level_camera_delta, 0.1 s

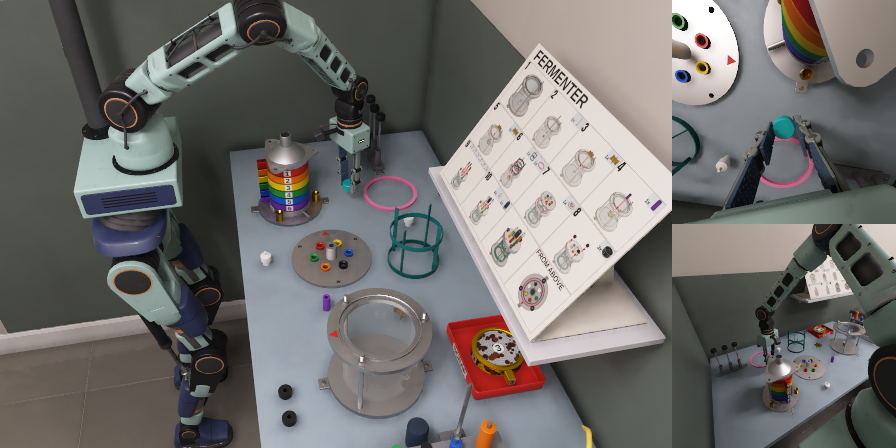R 33 987 1277, 1 100 -1, -60 1 80, 34. Base. Camera 1065, 0 67 75, 100 0 0

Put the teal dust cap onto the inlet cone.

R483441500500523500466 B500500500
